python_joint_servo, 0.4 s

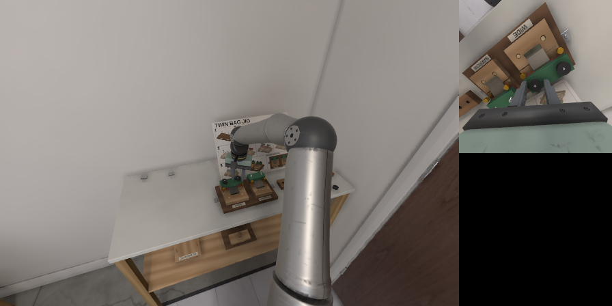R joints 35 41 35 91 -26 56 -143, 597 -107 79, 1 1 -100, 49 87 1, 34. Torso joints 451. Base. Camera 16 123 677, 77 -25 -59, -31 -95 0
arm.servo_j([0.606, 0.708, 0.607, 1.583, -0.452, 0.984, -2.489])
arm.gripper.move(0.034)
torso.move(0.451)
base.move(0.000, 0.000, 0.000)

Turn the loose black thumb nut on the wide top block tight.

arm.servo_j([0.613, 0.708, 0.616, 1.589, -0.462, 0.979, -2.535])
arm.gripper.move(0.012)
